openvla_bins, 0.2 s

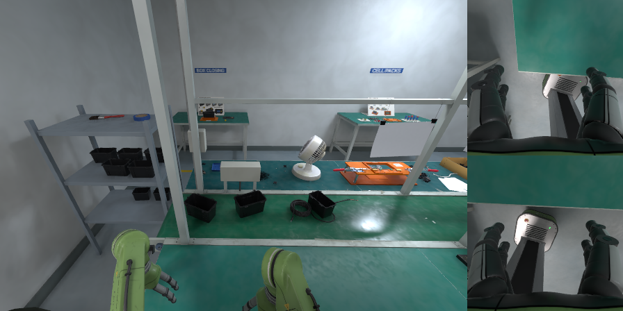R 105 476 534, -2 88 48, 100 -1 5, 126, tips 18 -74 147, 18 74 147, -18 74 147, -18 -74 147. L -271 462 611, 1 88 48, 100 -3 3, 126, tips 18 74 147, 18 -74 147, -18 -74 147, -18 74 147. Base. Head 16 28. Camera 1575, 0 -88 -47

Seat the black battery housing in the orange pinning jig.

127 128 126 129 128 128 255 128 128 128 128 128 128 128 128 128 128 128 128 127 128 126 129 128 128 255 128 128 128 128 128 128 128 128 128 128 128 128 139 128 121 128 128
